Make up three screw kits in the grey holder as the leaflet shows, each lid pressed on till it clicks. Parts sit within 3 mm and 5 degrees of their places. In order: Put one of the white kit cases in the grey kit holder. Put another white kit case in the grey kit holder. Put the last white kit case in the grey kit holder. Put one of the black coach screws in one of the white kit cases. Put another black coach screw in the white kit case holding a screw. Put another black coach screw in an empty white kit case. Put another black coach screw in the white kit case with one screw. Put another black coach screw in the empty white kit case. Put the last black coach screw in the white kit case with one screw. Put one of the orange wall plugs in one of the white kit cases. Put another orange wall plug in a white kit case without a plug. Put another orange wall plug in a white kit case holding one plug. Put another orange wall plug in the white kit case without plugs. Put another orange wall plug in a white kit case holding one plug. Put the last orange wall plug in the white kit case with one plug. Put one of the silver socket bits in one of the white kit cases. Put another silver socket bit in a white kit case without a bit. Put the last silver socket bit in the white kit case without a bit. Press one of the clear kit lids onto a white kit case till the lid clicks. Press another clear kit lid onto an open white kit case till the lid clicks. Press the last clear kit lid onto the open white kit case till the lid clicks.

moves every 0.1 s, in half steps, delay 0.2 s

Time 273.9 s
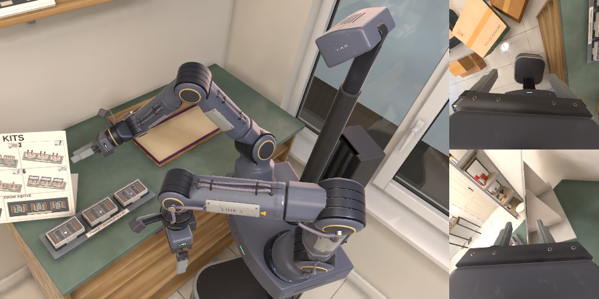C545 R405735457416537459481549585050e498652461 L495706364500600500465500594110e572635353

R478510494
R478510494e482520486
R479508493
R484508492
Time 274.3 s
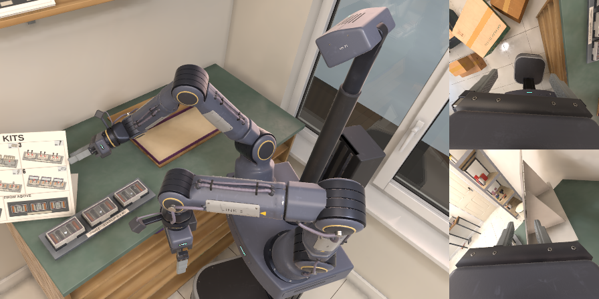C545 R402737456416537459481549585035e496654461 L495706364500600500465500594110e572635353

R491504495
hold
hold
hold
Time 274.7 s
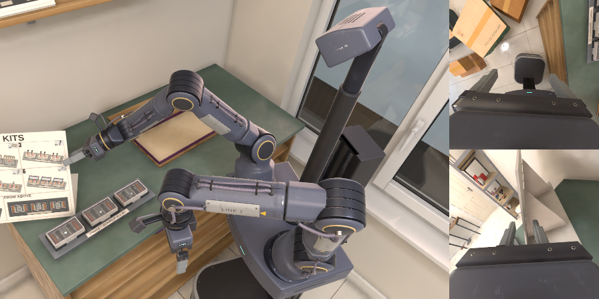C545 R398739455416537459481549585035e493657459 L495706364500600500465500594110e572635353

R496500498500500500485
R488504494
R483506491
R481506492
R484506492
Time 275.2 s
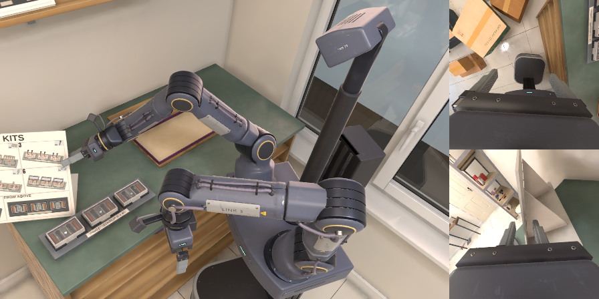C545 R397740454416537459481549585035e492658458 L495706364500600500465500594110e572635353

R485506491498500501500
hold
hold
R501498502
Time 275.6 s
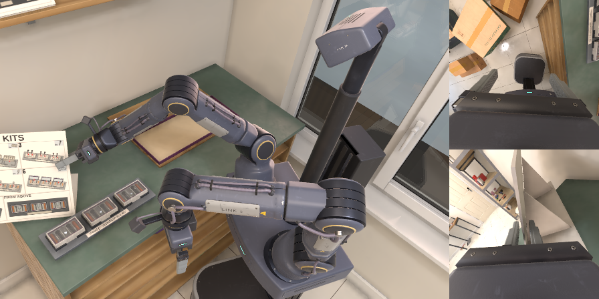C545 R393741452416537459481550585020e490661458 L495706364500600500465500594110e572635353

R501498502500500500480
hold
hold
hold
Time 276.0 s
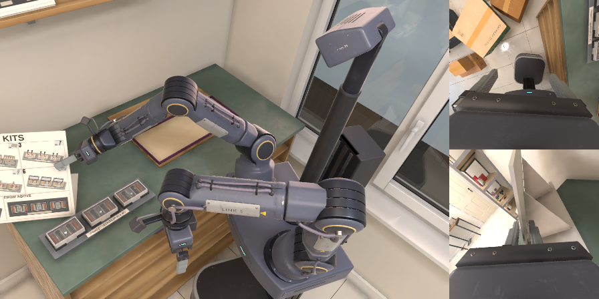C545 R392742452416536459480550584020e490661458 L495706364500600500465500594110e572635353

hold
R503498500500500500500
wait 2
R505496506500498500500
R507496512500496500500
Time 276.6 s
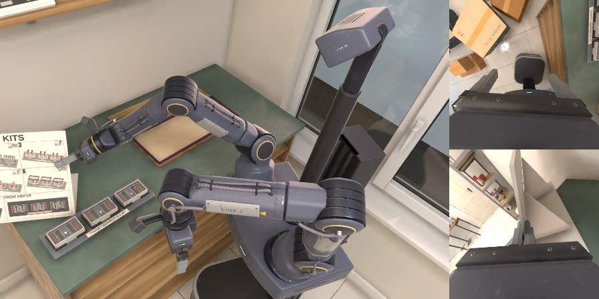C545 R392742452416537459481550585003e490661457 L495706364500600500465500594110e572635353

R510494515500496500500
R509494518500496500500
R511494524500496500500e497502512
R513494530498494501500e495504517
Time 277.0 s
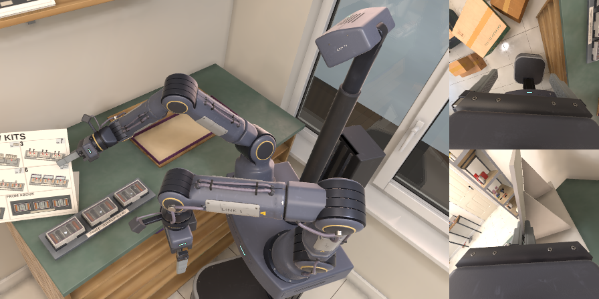C545 R393741455418537456478550584003e490661461 L495706364500600500465500594110e572635353

R517496538498492501500e494504525
R519496546500488503500e492506532
R522496551500488503500
R524494553498488501500
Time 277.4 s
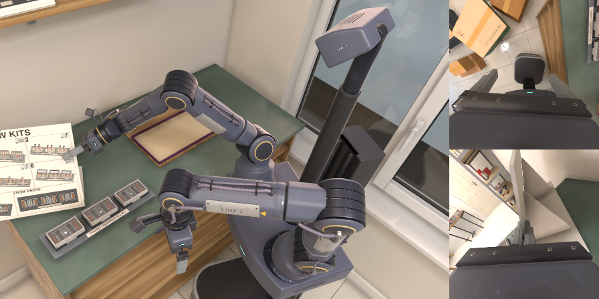C545 R396741462421537451473550582003e489661464 L495706364500600500465500594110e572635353

R522494551498488501500
R522496551500488503500
R524498553500490503500
R522496551500490503500
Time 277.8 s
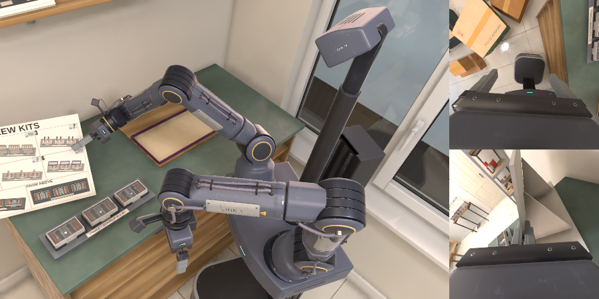C545 R401741473427537442464550578003e487663472 L495706365500600500465500594110e572635353

R522496551500488503500
R524496553500488503500
R522496551498488504500
R522496551500488503500
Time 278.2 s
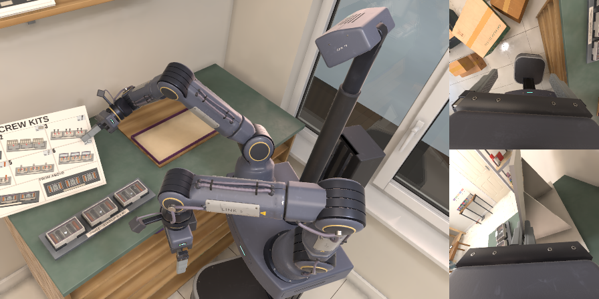C545 R405741485433537435456550575003e486666480 L495706365500600500465500594110e572635353

R524496553500488503500
R522496551498488504500
R523496548497488502500
R523494548498488501500e490532533
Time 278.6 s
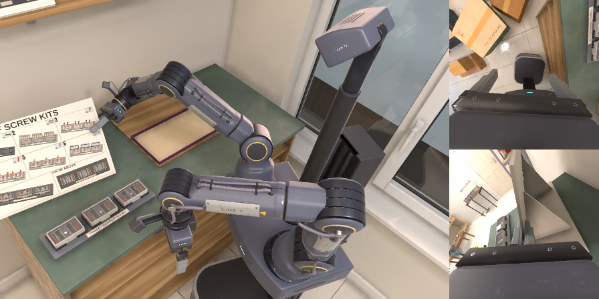C545 R410741497441537428447550569003e484672491 L495706365500600500465500594110e572635353

R519494541498490504500e492530529
R513498530498492504500e497524525
R511498524500496503500
R512498519497496502500
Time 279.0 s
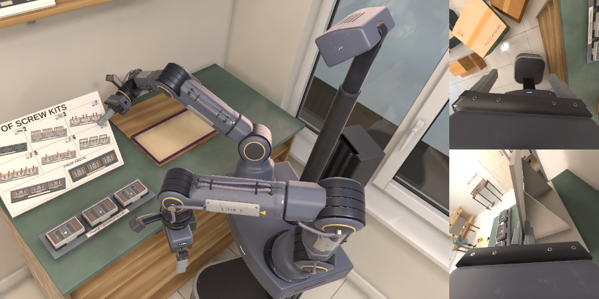C545 R414741506447537424442550564003e483676496 L495706365500600500465500594110e572635353

R510498515497496502500
R507498512497496502500
hold
R506496501498498501500
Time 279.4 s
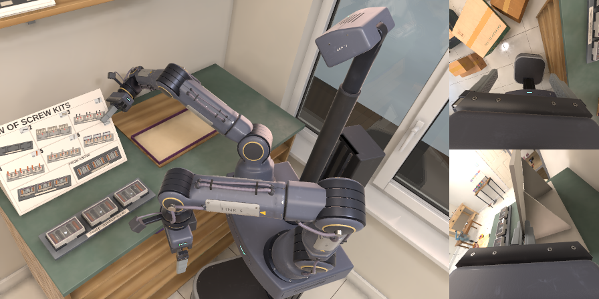C545 R415741510450537421439550562003e482680500 L495706365500600500465500594110e572635353

hold
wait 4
R502496496
hold
hold
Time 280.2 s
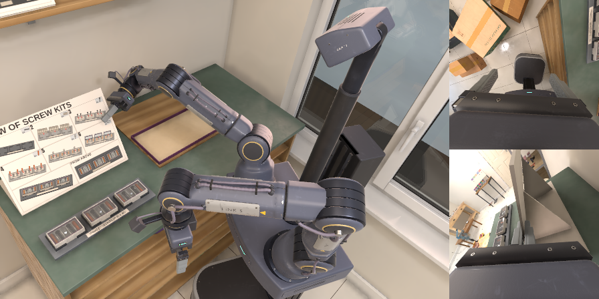C545 R416741511451537421439550561003e482680501 L495706365500600500465500594110e572635353

hold
R503496498500500500527
hold
hold
R503498500
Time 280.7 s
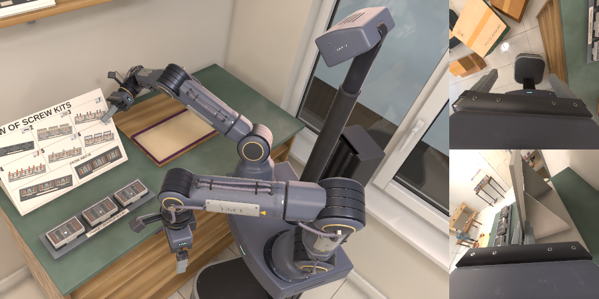C545 R416741510451537421439550562003e482680500 L495706365500600500465500594110e572635353

hold
hold
R507494505500500500520
R515488519
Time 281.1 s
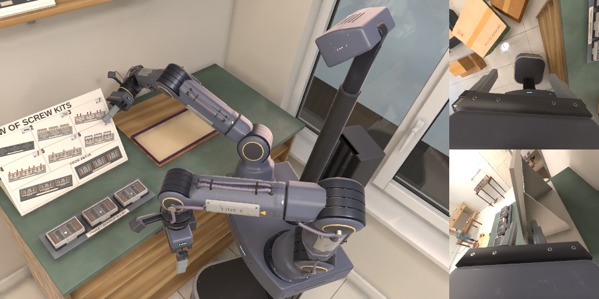C545 R416741510451537421439550561030e483680501 L495706365500600500465500594110e572635353

R524482534500500500526
R533476545
R539472546500500500540
R545472538500500500540e524482527
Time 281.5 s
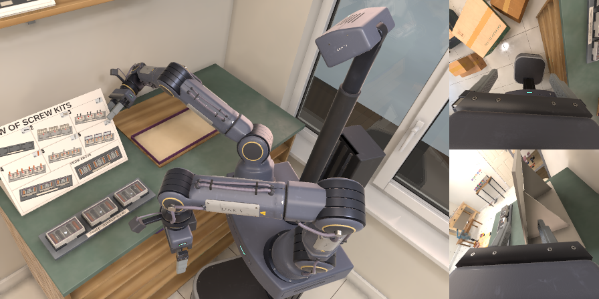C545 R418739515451537421439550561064e484680503 L495706365500600500465500594110e572635353

R559472523e538458526
R575470502e544440514
R574472490e540442502
R557480488e535456503
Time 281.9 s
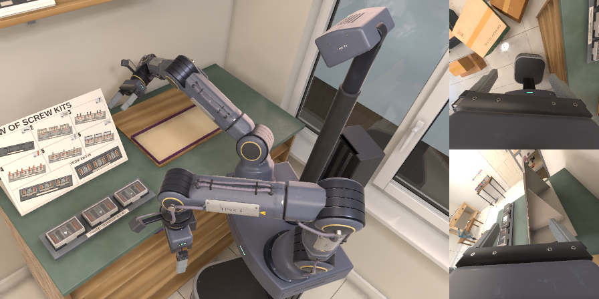C545 R428734523451537421439550562110e489675509 L495706365500600500465500594110e572635353

R534488491e525474506
hold
hold
R503498498
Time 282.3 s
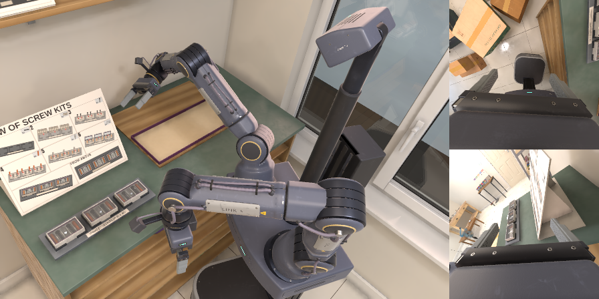C545 R440730521450537421439550562110e497665509 L495706365500600500465500594110e572635353

hold
hold
hold
hold
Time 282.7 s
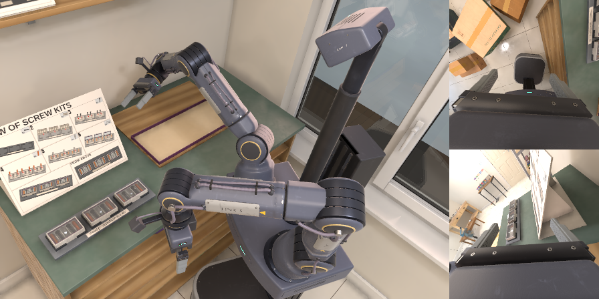C545 R440730521451537421439550561110e497664509 L495706365500600500465500594110e572635353

hold
hold
hold
hold
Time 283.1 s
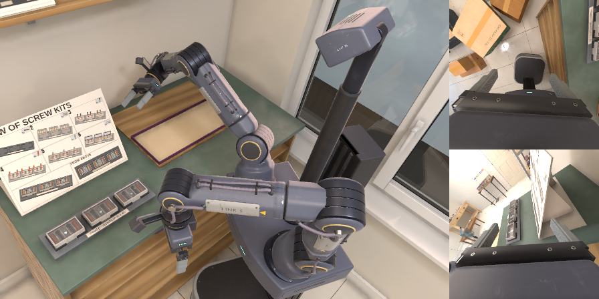C545 R440730521451537421439550561110e497664509 L495706365500600500465500594110e572635353

done
